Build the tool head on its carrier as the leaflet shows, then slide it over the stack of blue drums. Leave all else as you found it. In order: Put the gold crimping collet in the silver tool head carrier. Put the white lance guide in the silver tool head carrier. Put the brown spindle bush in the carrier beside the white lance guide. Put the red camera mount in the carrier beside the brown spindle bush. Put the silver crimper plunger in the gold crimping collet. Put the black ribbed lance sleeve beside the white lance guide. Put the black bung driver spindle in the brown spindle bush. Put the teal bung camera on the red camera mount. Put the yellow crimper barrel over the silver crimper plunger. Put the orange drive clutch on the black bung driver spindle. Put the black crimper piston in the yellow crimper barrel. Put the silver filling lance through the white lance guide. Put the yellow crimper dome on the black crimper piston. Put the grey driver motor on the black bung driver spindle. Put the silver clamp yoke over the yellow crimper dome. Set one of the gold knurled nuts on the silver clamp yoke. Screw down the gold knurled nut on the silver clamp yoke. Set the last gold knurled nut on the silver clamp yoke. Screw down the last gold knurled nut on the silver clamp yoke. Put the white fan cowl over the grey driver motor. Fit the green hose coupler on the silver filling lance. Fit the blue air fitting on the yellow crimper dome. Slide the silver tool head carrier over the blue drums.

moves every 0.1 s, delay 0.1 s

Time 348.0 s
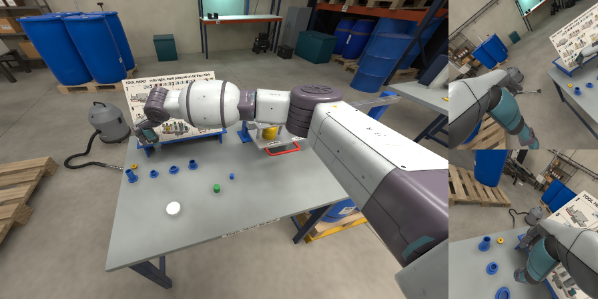C544 R415623385498600501419498558055t521520653i534595655m509596654e550557344 L337554316500600499525499403119t521514652i530370654m506370654e333554192 E486544

R449522501501492502500e450515493
R453528501501492501500e451518490
R457534500501492501500e453521487
R467537501501492501500e463523485
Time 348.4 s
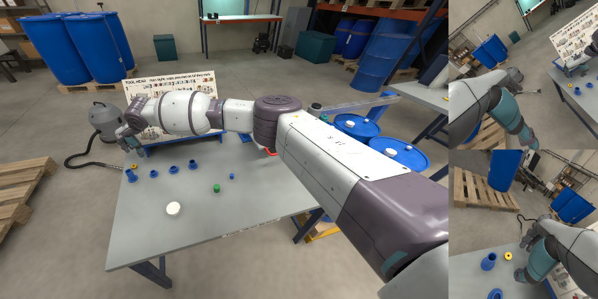C544 R397632385498600501413498549055t521520653i534595655m509596654e533562342 L337553316500600499525499403119t521514652i530370654m506370654e333554192 E486544

R480538501502494501500e474523487
R491530502502496501500e487517491
R498519501501498501500e496511495
R501508501e501505498
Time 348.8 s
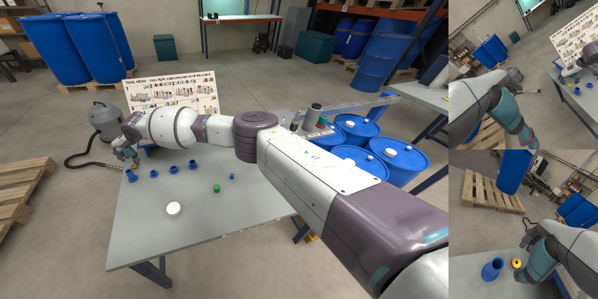C544 R389646385497600502409497541055t521520653i534595655m509596654e520571336 L337554316500600500525500403119t521514652i530370654m506370654e333554192 E486544

Re502502500
hold
hold
hold
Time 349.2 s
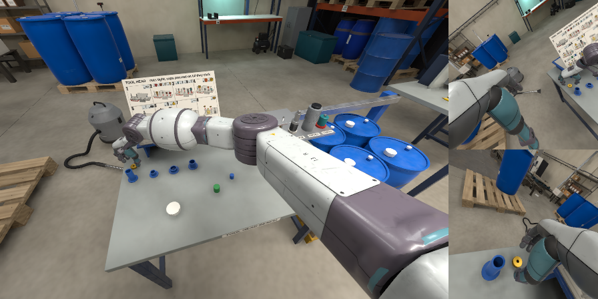C544 R389647385497600502409496541055t521520653i534595655m509596654e520572336 L337553316500600500525500403119t521514652i530370654m506370654e333554192 E486544

hold
R500510500t500504500i500498500m500498500
R499519500t500507500i500495500m500495500
R499521500i500491500m500492500
R499516501t500505500i500494500m500490500
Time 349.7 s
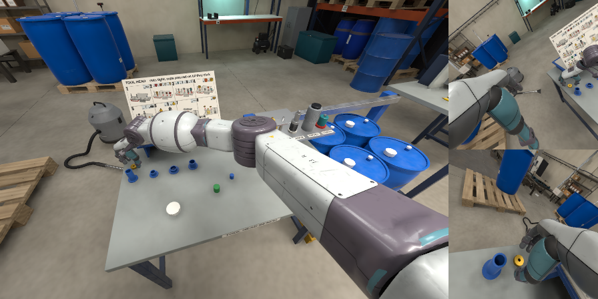C544 R389652385497600502409496541047t521525653i534592655m509593654e518575334 L337553316500600500525500403119t521514652i530370654m506370654e333554192 E486544

R499508500t500504500i500495500m500495500
Rt500504500i500495500m500495500
R500501500t500504500i500496500
Rt500503499
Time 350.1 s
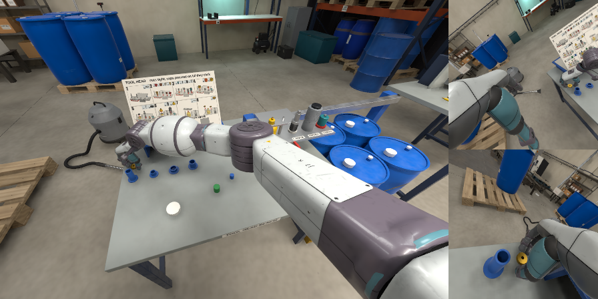C544 R389655385497600502409496541034t521530654i534584655m509584654e518577334 L337553316500600500525500403119t521514652i530370654m506370654e333554192 E486544

R500501500t501508498i499497499m500496499
Rt500502500i499500500m500501500
Ri500501500m500501500
R500501500t499497501
